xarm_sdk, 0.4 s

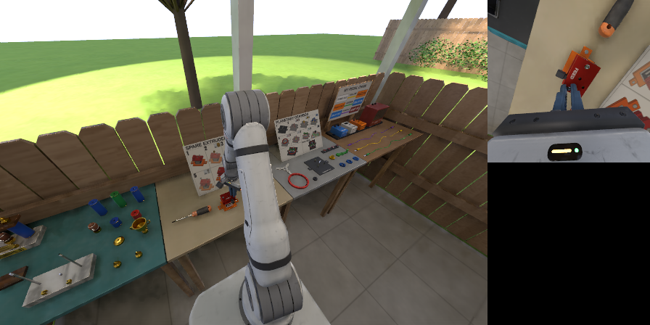R 507 -100 88, -1 0 -100, 85 52 0, 8. Base. Camera -2 110 768, 67 -36 -65, -47 -88 0
arm.set_servo_cartesian([506.6, -100.1, 87.6, -179.7, -0.5, 121.4])
arm.set_gripper_position(58)
base.move(0.0, 0.0, 0.0)

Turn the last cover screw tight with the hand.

arm.set_servo_cartesian([506.6, -100.1, 87.6, -179.8, 0.0, 65.5])
arm.set_gripper_position(1)
base.move(-0.2, 0.0, 0.0)
